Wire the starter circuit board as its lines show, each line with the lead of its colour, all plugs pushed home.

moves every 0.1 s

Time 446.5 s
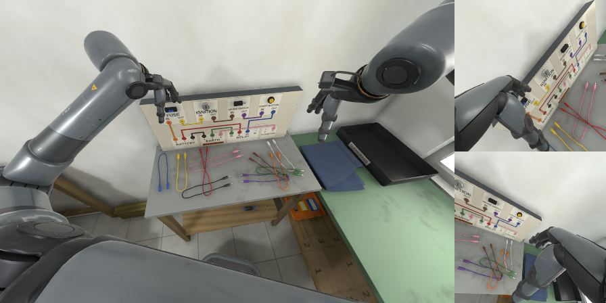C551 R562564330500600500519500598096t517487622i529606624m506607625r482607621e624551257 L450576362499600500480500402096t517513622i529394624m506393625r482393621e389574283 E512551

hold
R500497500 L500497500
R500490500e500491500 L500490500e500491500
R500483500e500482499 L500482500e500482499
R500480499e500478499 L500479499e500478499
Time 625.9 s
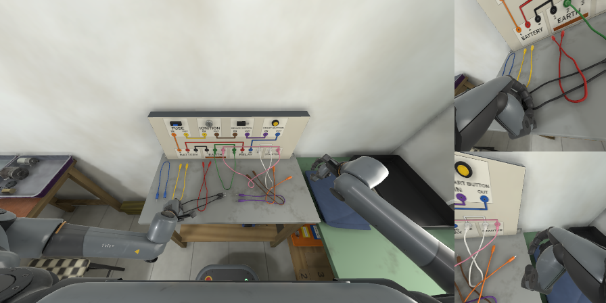C549 R588631337465593512556510582011t518527607i526565609m506544575r487540567e620586224 L448673311512599502547496412000t518463608i524449609m506456573r487460565e383575266 E500549

Lm500500497r500500497
Lm500500497r500500497
Lm500500497
Lm500500497r500500497
Lm500500497
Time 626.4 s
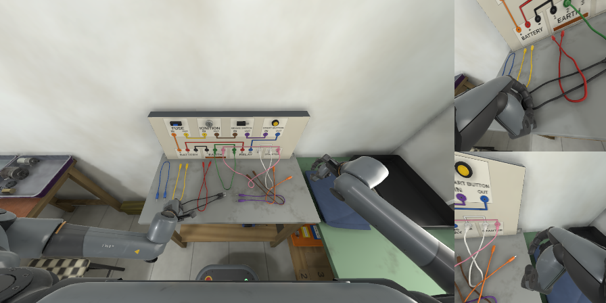C549 R588631337465593512556510582011t518527607i526565609m506544575r487540567e620586224 L448674311512599502547496412000t518462607i524449609m506456569r487460561e383575266 E500549

Lm500500497r500499497
Lm500500497
Lm500500497r500499498
Lm500499498r500499498
hold
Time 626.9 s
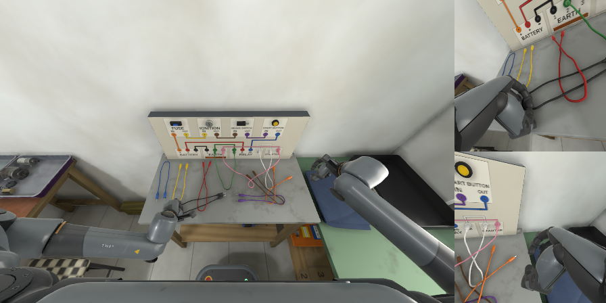C549 R588631337465593512556510582011t518527607i526565609m506544575r487540567e620586224 L448674311512599502547496412000t518462607i524449609m506455564r487458557e383575266 E500549

L499499499m500499499r500499499
L499495499
L500488500
L500482500t500494497
L501474501t500496498i500504498m500500501
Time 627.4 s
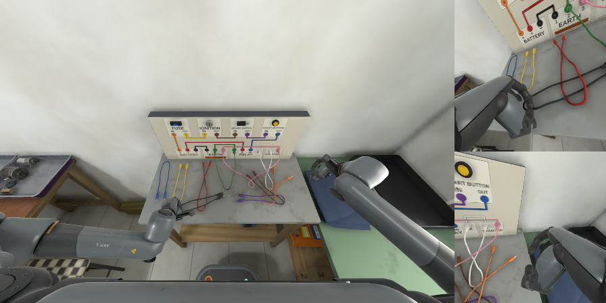C549 R588631337465593512556510582011t518527607i526565609m506544575r487540567e620586224 L448667310512599502547496412000t518462608i524449609m506455563r486457556e382572265 E500549

L502467503500501500500t500497498i500503498m500501502r500500502
L504462506500503499500m500501503r500501503e493474500
L506459510500505498500
L508460516500507496500m500500502
L511461520500509495500r500500501
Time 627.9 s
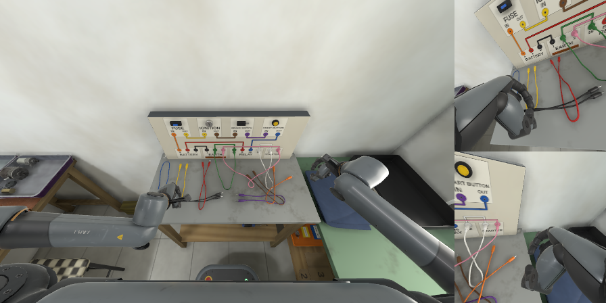C549 R588631337465593512556510582011t518527607i526565609m506544575r487540567e620586224 L452646316516599501539494408000t518463608i524448609m506456567r487458559e378558263 E500549

L512462522500511495500
Re500500499 L513464522500511495500e500471503
L511473517500508496500e504466511
L506482512500505498500e507468513
L503486509500504498500e505473507
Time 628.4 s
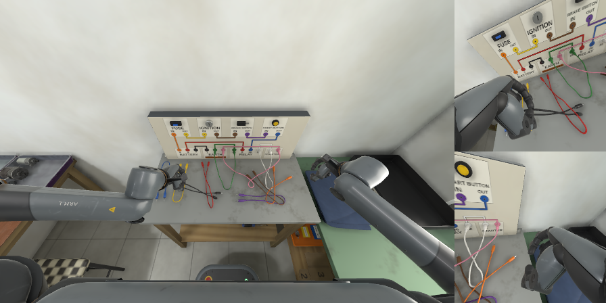C549 R588631337465593512556510582011t518527607i526565609m506544575r487540567e620586224 L457631325523597498524492403000t518463608i524448609m506456567r487458560e379542266 E500549

L504487508500504498500e504482504
L504487508500504498500
L506482511499505498500
L510473518499508496500m500500501
L513465523499510495500
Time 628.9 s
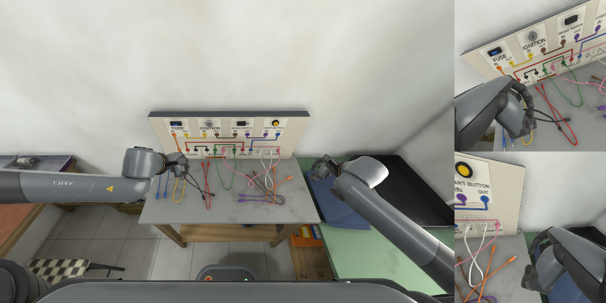C549 R588631337465593512556510582011t518527607i526565609m506544575r487540567e620586224 L461620332528596493512490401000t518463608i524448609m506456567r487458560e381535267 E500549

L514462524499511495500
L513464522499510496500
L510467518499508497500
L507471512499506497500e505485501
L504477507
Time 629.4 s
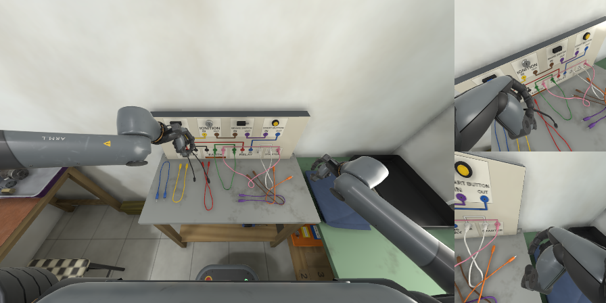C549 R588631337465593512556510582011t518527607i526565609m506544575r487540567e620586224 L467601342533593487495488401000t518463608i524448609m506456568r487458560e383526268 E500549

L501485503500501499500
L500494500
hold
hold
L500500500
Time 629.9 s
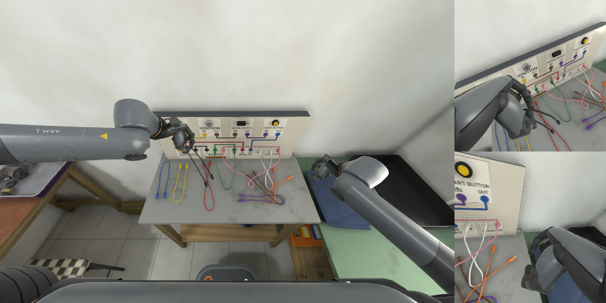C549 R588631337465593512556510582011t518527607i526565609m506544575r487540567e620586224 L467599342533593487495488401000t518463608i524448609m506456568r487458560e383524267 E500549

hold
hold
hold
hold
hold
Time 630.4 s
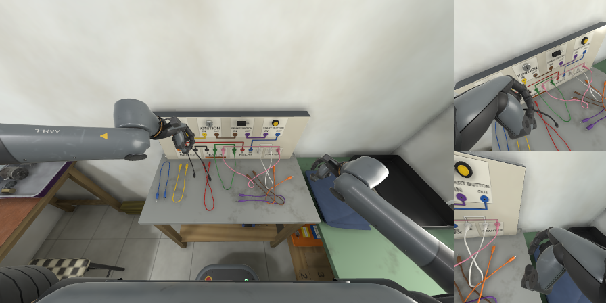C549 R588631337465593512556510582011t518527607i526565609m506544575r487540567e620586224 L467599342533593487495488401000t518463608i524448609m506456568r487458560e383524267 E500549

hold
hold
hold
hold
hold
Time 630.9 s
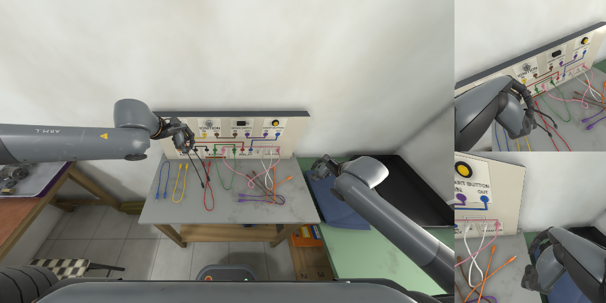C549 R588631337465593512556510582011t518527607i526565609m506544575r487540567e620586224 L467599342533593487495488401000t518463608i524448609m506456568r487458560e383524267 E500549

hold
hold
hold
hold
hold
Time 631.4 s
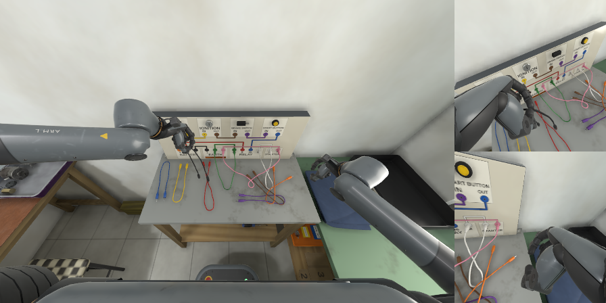C549 R588631337465593512556510582011t518527607i526565609m506544575r487540567e620586224 L467599342533593487495488401000t518463608i524448609m506456568r487458560e383524268 E500549

hold
hold
hold
hold
hold
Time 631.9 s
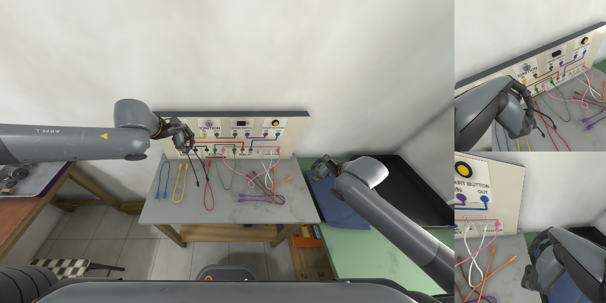C549 R588631337465593512556510582011t518527607i526565609m506544575r487540567e620586224 L467599342533593487495488401000t518463608i524448609m506456568r487458560e383524268 E500549

hold
hold
hold
hold
hold
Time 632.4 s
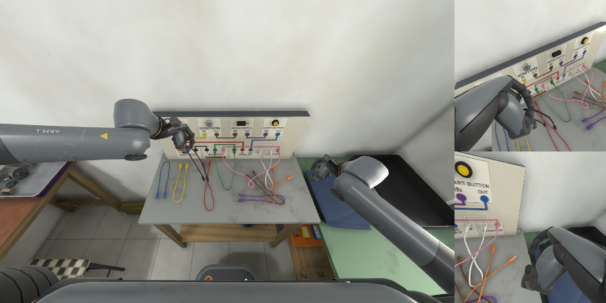C549 R588631337465593512556510582011t518527607i526565609m506544575r487540567e620586224 L467599342533593487495488401000t518463608i524448609m506456568r487458560e383524267 E500549

hold
hold
hold
hold
hold
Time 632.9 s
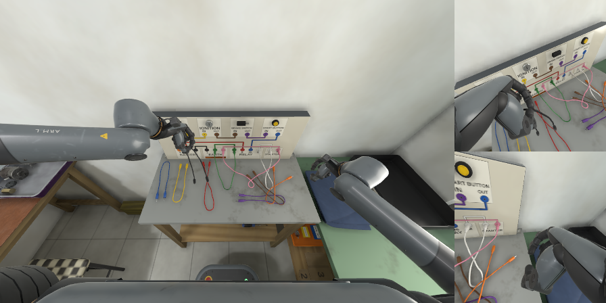C549 R588631337465593512556510582011t518527607i526565609m506544575r487540567e620586224 L467599342533593487495488401000t518463608i524448609m506456568r487458560e383524267 E500549

hold
hold
hold
hold
hold
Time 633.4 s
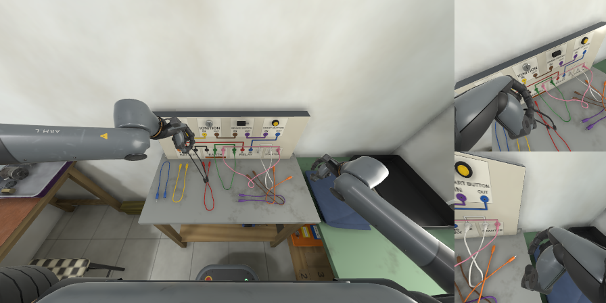C549 R588631337465593512556510582011t518527607i526565609m506544575r487540567e620586224 L467599342533593487495488401000t518463608i524448609m506456568r487458560e383524267 E500549

hold
hold
hold
hold
hold
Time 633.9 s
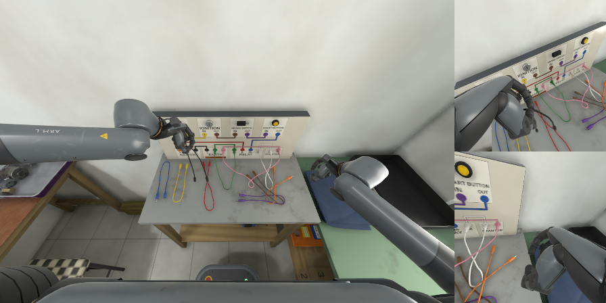C549 R588631337465593512556510582011t518527607i526565609m506544575r487540567e620586224 L467599342533593487495488401000t518463608i524448609m506456568r487458560e383524267 E500549

hold
hold
hold
hold
hold
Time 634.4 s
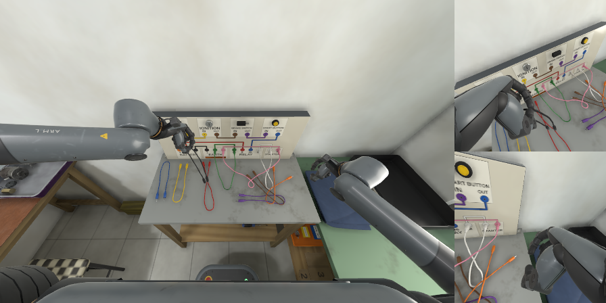C549 R588631337465593512556510582011t518527607i526565609m506544575r487540567e620586224 L467599342533593487495488401000t518463608i524448609m506456568r487458560e383524267 E500549

hold
hold
hold
hold
hold
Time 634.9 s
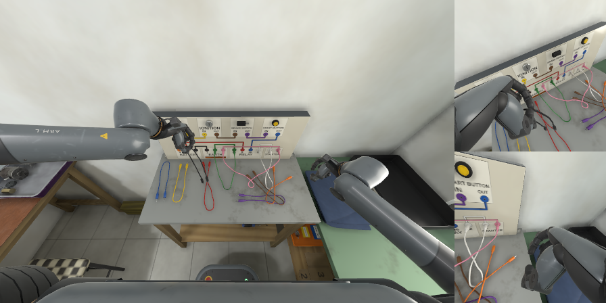C549 R588631337465593512556510582011t518527607i526565609m506544575r487540567e620586224 L467599342533593487495488401000t518463608i524448609m506456568r487458560e383524267 E500549

hold
hold
hold
hold
hold
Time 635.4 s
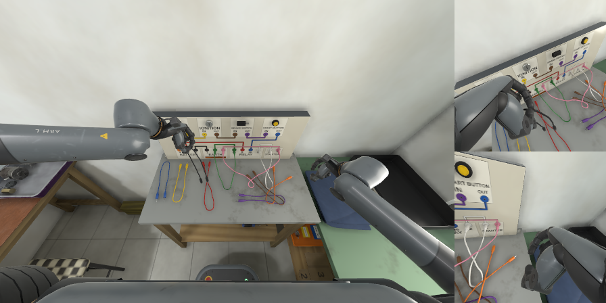C549 R588631337465593512556510582011t518527607i526565609m506544575r487540567e620586224 L467599342533593487495488401000t518463608i524448609m506456568r487458560e383524267 E500549

hold
hold
hold
hold
hold
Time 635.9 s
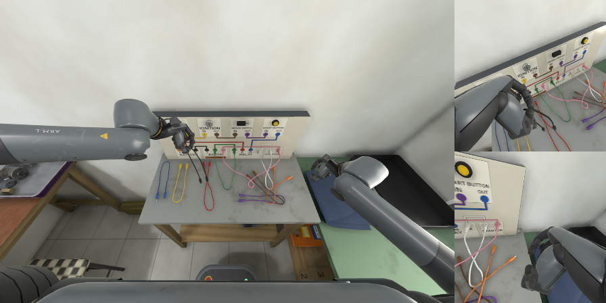C549 R588631337465593512556510582011t518527607i526565609m506544575r487540567e620586224 L467599342533593487495488401000t518463608i524448609m506456568r487458560e383524267 E500549

hold
hold
L497502502500498500500
L493505505500496500500
L489508509500494500500
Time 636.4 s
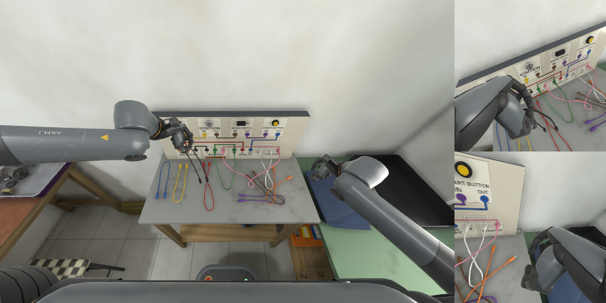C549 R588631337465593512556510582011t518527607i526565609m506544575r487540567e620586224 L465600344534593488499488401000t518463608i524448609m506456568r487458560e383525268 E500549

L486510512500492500500
L485511512500492500500
L484512511500491500500
L481518507500491501500
L478524501500492501500
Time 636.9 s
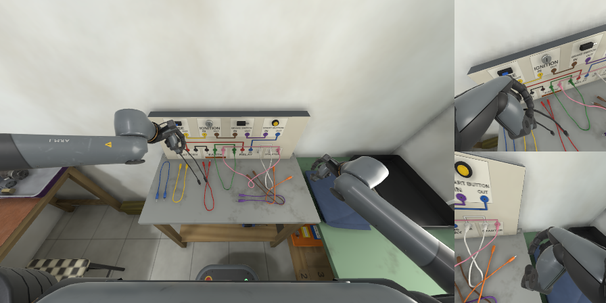C549 R588631337465593512556510582011t518527607i526565609m506544575r487540567e620586224 L456608349535594493515487402000t518463608i524448609m506456568r487458560e382528268 E500549

L475527492500493500500
L473528483500494500500
L473527472
L472527465500499500500
L474529464500499499500
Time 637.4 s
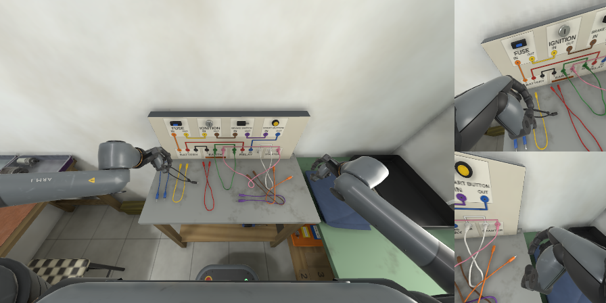C549 R588631337465593512556510582011t518527607i526565609m506544575r487540567e620586224 L441624336535594496522488403000t517463608i524448609m506456568r487458560e378532256 E500549

L476533466
L477537469500499500500
L479539472
L480542473
L482544475
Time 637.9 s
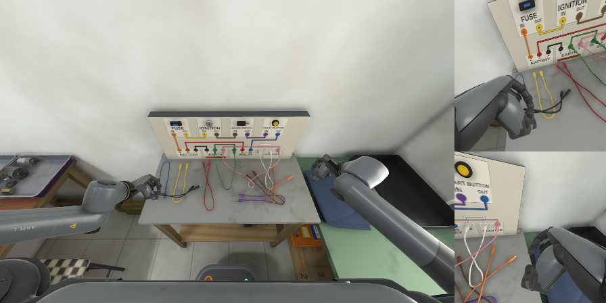C549 R588631337465593512556510582011t518527607i526565609m506544575r487540567e620586224 L429645320535594497524488404000t517463608i524448609m506456568r487458560e375536248 E500549

L484545478e499517510
L486547480e499523511
L490542485e499527507
L492536488499499500500e498528500
Re500500500 L495526493e499523497
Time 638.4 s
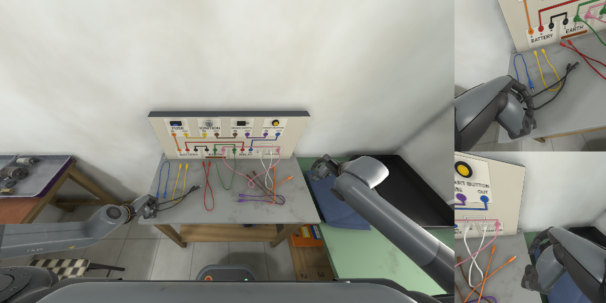C549 R589631337465593512556510582011t518527607i526565609m506544575r487540567e620586224 L423668310536593496524487404000t517463608i524449609m506456568r487458560e375549251 E500549

L497517496e500517497
L499508498e500508498
Le500503499
L500500501
hold
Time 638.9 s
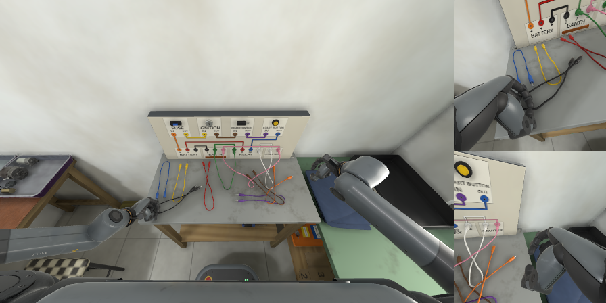C549 R588631337465593512556510582011t518527607i526565609m506544575r487540567e620586224 L423671310535593496524487404000t517463608i524449609m506456568r487458560e374554250 E500549

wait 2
Lt500500499i500499499m500500501r500501502
Lt500506500i501492500m500501505r500501505
Lt500509500i501487500m500500506r500501506
Lt500509501m500500505r500501505
Lt500505500m500500503
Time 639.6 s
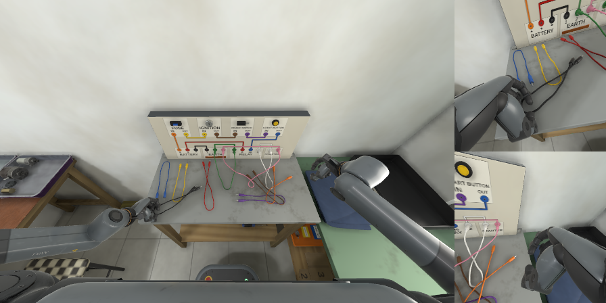C549 R588631337465593512556510582011t518527607i526565609m506544575r487540567e620586224 L423671310535593496524487404007t517470608i525437609m506456574r487460566e374554250 E500549

Lr500500501
Lt500501500
hold
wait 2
Le499502494
L500499500
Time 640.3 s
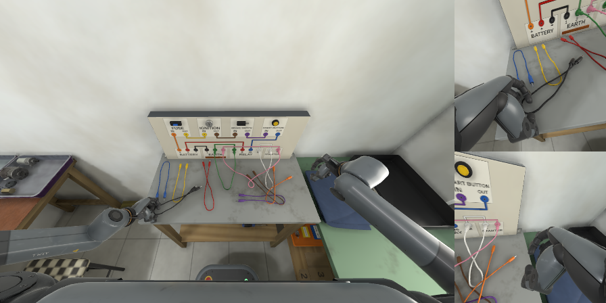C549 R588631337465593512556510582011t518527607i526565609m506544575r487540567e620586224 L422672310535594496524487404010t517472608i526435609m506456575r487460567e374554249 E500549

hold
L500499500
L500496500e499498495
L500492500e499496494
L500486500e499492494
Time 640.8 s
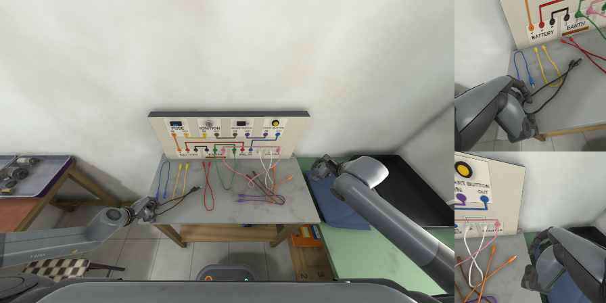C549 R588631337465593512556510582011t518527607i526565609m506544575r487540567e620586224 L422669310535594496524487404010t517472608i526435609m506456575r487460567e374554247 E500549

L503480501501498499500
L509476505501493499500
L517475512501488499500
L527483517501481499500
L535492521502475499500
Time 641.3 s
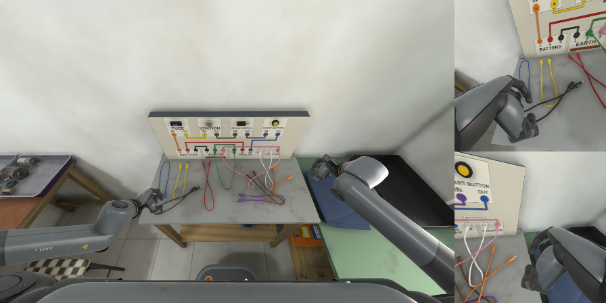C549 R588631337465593512556510582011t518527607i526565609m506544575r487540567e620586224 L432658316537593507546488412010t517472608i526435609m506456575r487460567e374550248 E500549

L538498522502472499500
L539500523502471499500e514547534
L540500523503471499500e522551537
L539501523503473500500
L534507520503477500500e533554524
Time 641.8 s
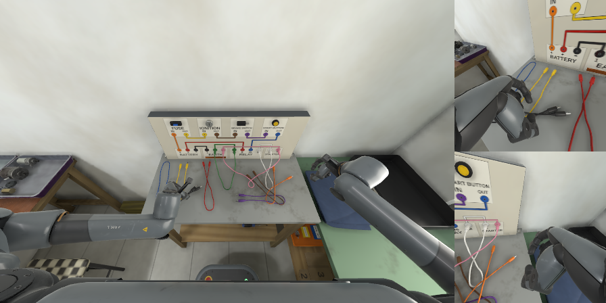C549 R588631337465593512556510582011t518527607i526565609m506544575r487540567e620586224 L452658330529591529584490446010t517472608i526435609m506456575r487460567e383575265 E500549

L526513515502482500500e532551509
L515516508501489500500e523540497
L505515502501496500500e512524491
L500509500e505511492
hold
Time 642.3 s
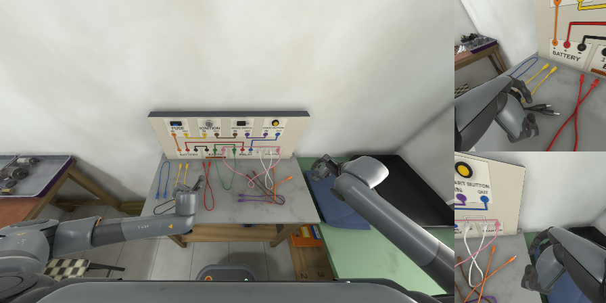C549 R588631337465593512556510582011t518527607i526565609m506544575r487540567e620586224 L457665333525591534590491458010t517472608i526435609m506456575r487460567e394593266 E500549

hold
hold
L499503503t500497500i500502500
L497508505t500498499e502506495
L494515508500501500500t501496499i500503499m500500498r500500498e504511491
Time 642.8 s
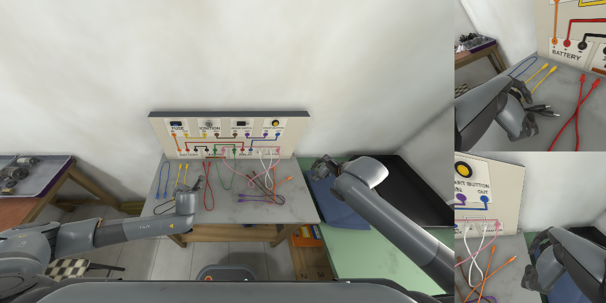C549 R588631337465593512556510582011t518527607i526565609m506544575r487540567e620586224 L456667334525591534590491458008t517471607i525437609m506456575r487460567e394594265 E500549

L493521509500502500500t500499500i500500501m500499500r500500501
L496517506t500499500i500502500m500500499r500500499
L498510502t500501501m500500501r500500501e503506495
L499506500t500501500e503508492
L500505499t500497499i500503499m500500499r500499500e503507493
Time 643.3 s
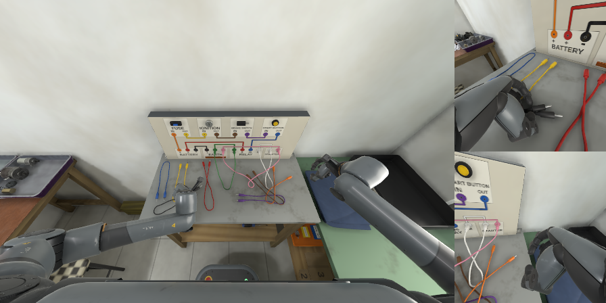C549 R588631337465593512556510582011t518527607i526565609m506544575r487540567e620586224 L455673337525591534590491456006t518470608i525439609m506456575r487460566e396598262 E500549

Lt500499500i500501500m500500501r500500501e502504496
L499505500i500499500r500500501
Li500498501m500500501
hold
Lt499500500
Lt500498500i500503500r500499501
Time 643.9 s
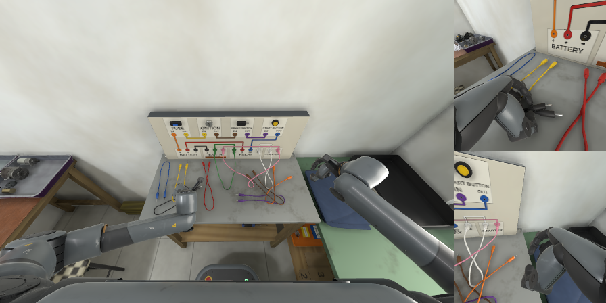C549 R588631337465593512556510582011t518527607i526565609m506544575r487540567e620586224 L455673337525591533590492456005t518468607i525439609m506456575r487461566e397599261 E500549

L500503500t500495500i500505500
Li500505500
L500503500i500505500
Lt499497500i500500499
Lt500497500i500500499
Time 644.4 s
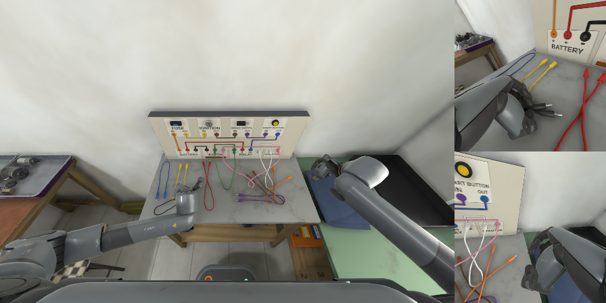C549 R588631337465593512556510582011t518527607i526565609m506544575r487540567e620586224 L455673337525591533590491456000t518465608i525443610m506456575r487460566e397599261 E500549

Lt500499499i500503498
Lt500496497i499508497m500500497r500500498
Lt501493496i499510495r500500497
Lt501492496i499509496m500500497r500500497
Lt501492496m500500497r500500497
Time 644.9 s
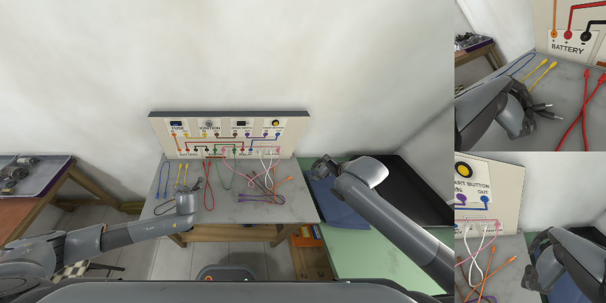C549 R588631337465593512556510582011t518527607i526565609m506544575r487540567e620586224 L455673337525591533590491456000t517464607i524447607m506456572r487460564e397599261 E500549

Lm500500497r500500497
L501502499t502492496m500500497
L501499499i500507496m500500497r500500497
L501494499m500500497
L501488499
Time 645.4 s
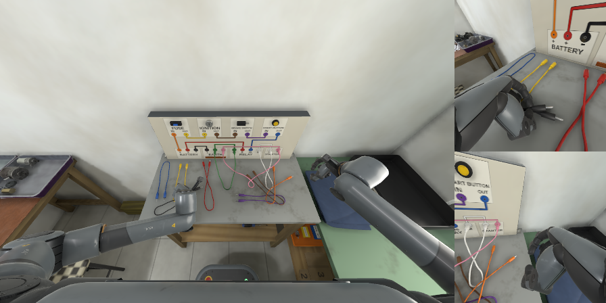C549 R588631337465593512556510582011t518527607i526565609m506544575r487540567e620586224 L455672336526591533589491456000t517464607i524448608m506456568r487459561e396599260 E500549

L500482501501498499500m500500497r500499497
L501477507501494497500
L502474514500489496500e504499509
L504478522501482494500t502492497m500499498r500499498e517512509
L505485529502476493500e533528503
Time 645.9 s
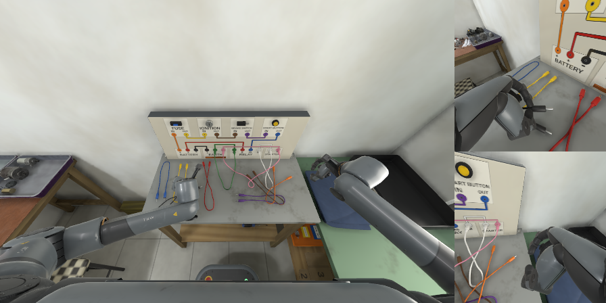C549 R589631337465593512556510582011t518527607i526565609m506544575r487540567e620586224 L456660343525588539595485472000t516463607i524448608m506456564r487458557e399600263 E500549

L505491531503474492500e545536499
L505493532504473492500e552533500
L504495532504473492500e558527505
L504496534504474493500e559519509
L504501533504480495500e553510513
